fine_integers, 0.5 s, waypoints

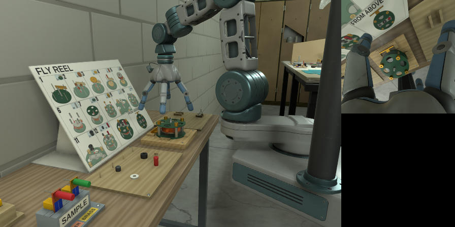R 493 140 108, 0 0 -100, -69 -73 0, 160, tips 0 -93 158, 123 0 139, 0 93 158, -121 0 141. Base. Camera -233 713 317, 75 -62 -25, -64 -77 -1
49300,13978,10761,-29197,11588,-5,16040,0,-9340,15758,12321,0,13891,0,9260,15789,-12118,0,14075,0,0,0

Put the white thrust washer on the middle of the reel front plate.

45531,18715,11993,-30202,8600,-22,12078,0,-6838,15747,12345,0,13861,0,6883,15740,-12392,0,13804,2,0,-3
